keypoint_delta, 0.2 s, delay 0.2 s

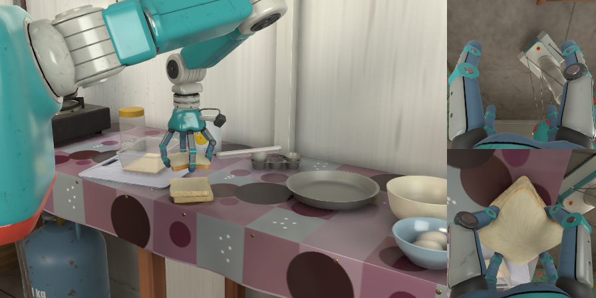R -85 373 1153, -1 100 0, -97 -1 -26, 77, tips 0 -47 123, 45 0 123, 0 43 123, -44 0 123. L -496 157 1092, 0 100 0, 99 0 16, 126, tips 0 73 123, 73 0 123, 0 -73 123, -73 0 123. Camera 456, 0 29 96, 100 1 0

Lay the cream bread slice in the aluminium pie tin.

R500496500496501498505501500t500500500i499500500m500499500r501500500 L500500500500500500500500500
